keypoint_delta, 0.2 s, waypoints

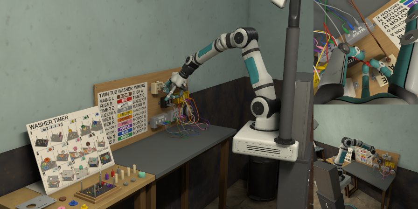R 71 468 2307, -55 80 22, -71 -59 39, 19, tips 0 -17 133, 113 -36 129, 11 13 132, -11 15 133, -113 -37 129. Base. Camera 721, 0 22 97, 100 0 0

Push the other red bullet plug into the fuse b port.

R496490491493497486517519482t500500500i500500500m486499493r514498493l501500500 B500500500
